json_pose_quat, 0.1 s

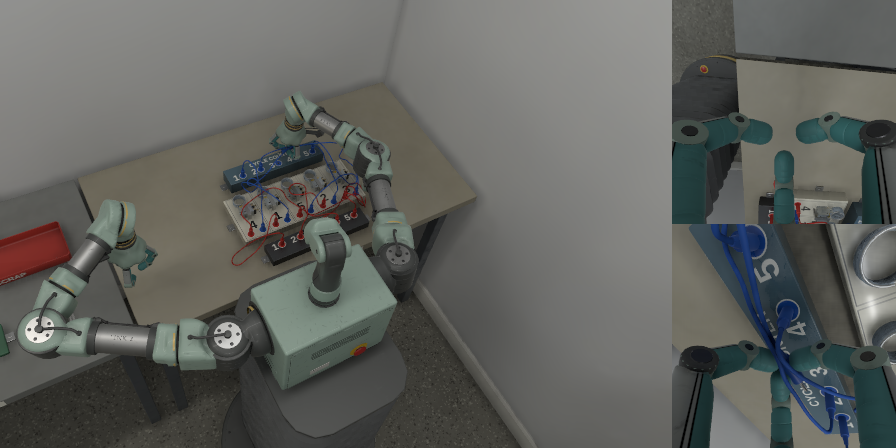R 689 -261 83, 19 2 -98, -55 83 -9, 10, tips 0 -12 132, 12 7 132, -12 3 132. L 393 329 186, 0 0 -100, 81 58 0, 24, tips 0 20 133, 17 -10 132, -17 -10 133. Base. Camera -447 385 1540, 45 -36 -81, -49 -86 11
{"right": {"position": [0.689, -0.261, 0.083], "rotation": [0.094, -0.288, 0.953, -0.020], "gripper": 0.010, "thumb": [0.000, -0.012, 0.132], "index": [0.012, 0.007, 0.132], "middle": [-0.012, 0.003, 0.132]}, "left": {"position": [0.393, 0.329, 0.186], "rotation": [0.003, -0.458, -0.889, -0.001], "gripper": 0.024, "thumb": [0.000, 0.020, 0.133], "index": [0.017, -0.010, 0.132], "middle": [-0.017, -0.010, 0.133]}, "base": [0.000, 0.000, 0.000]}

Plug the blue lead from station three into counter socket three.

{"right": {"position": [0.694, -0.262, 0.084], "rotation": [0.106, -0.352, 0.924, -0.109], "gripper": 0.000, "thumb": [0.000, -0.010, 0.130], "index": [0.006, 0.003, 0.129], "middle": [-0.006, 0.003, 0.128]}, "left": {"index": [0.017, -0.010, 0.133], "middle": [-0.018, -0.010, 0.133]}}
